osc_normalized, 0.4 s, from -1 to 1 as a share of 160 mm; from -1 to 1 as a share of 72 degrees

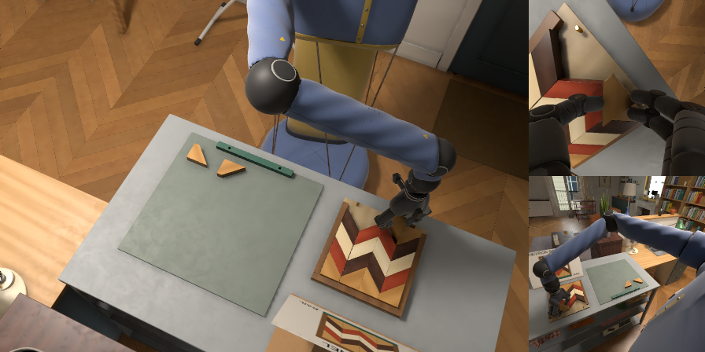R 643 252 62, 1 -1 -100, -51 86 -1, 36, tips 0 -30 159, 15 29 160, -15 27 160. Camera 1303 -52 1411, -48 -7 -88, -18 98 2

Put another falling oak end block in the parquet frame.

[0.001, -0.007, -0.007, 0.000, 0.000, 0.000, 0.72, 0.000, 0.000, 0.000, 0.000, 0.000, 0.000, 0.000, 0.000, 0.000]
